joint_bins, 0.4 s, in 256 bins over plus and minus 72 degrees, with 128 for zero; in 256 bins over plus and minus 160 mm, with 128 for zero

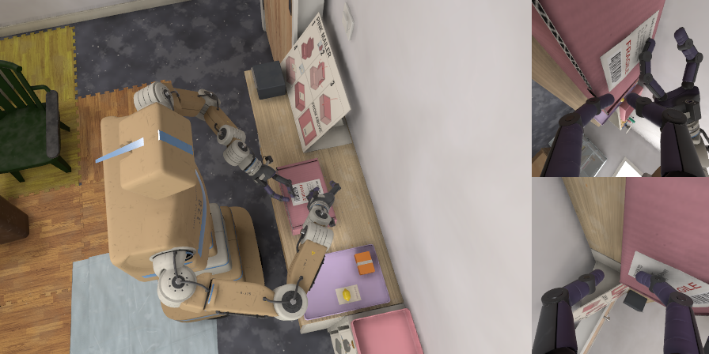R joints 75 23 -83 84 -39 -7 -52, 535 3 101, 32 68 -66, -89 -2 -45, 41, tips 0 -29 146, 0 28 146. L joints 28 26 -60 126 -15 -57 -104, 409 -5 105, 61 -61 -50, 64 2 76, 15, tips 0 16 146, 0 -16 147. Torso joints 482. Base. Camera 298 -492 1506, 3 38 -92, 98 -20 -5

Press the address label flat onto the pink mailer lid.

130 129 129 131 125 127 131 129 128 128 128 128 129 128 131 145 137 141 105 136 153 101 128 140 127 128 117 128 128 128 128 128
